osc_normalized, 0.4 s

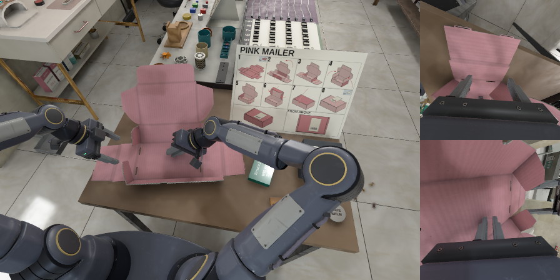R 425 10 20, -3 73 -68, -13 67 73, 11. L 392 193 52, 22 -40 -89, 95 30 10, 80. Base. Camera 49 -205 677, 56 12 -82, 16 -99 -3

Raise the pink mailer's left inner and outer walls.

[0.000, 0.000, 0.000, 0.000, 0.000, 0.000, 0.74, -0.005, 0.239, 0.047, 0.084, 0.357, 0.696, -0.46, 0.000, 0.000, 0.000]
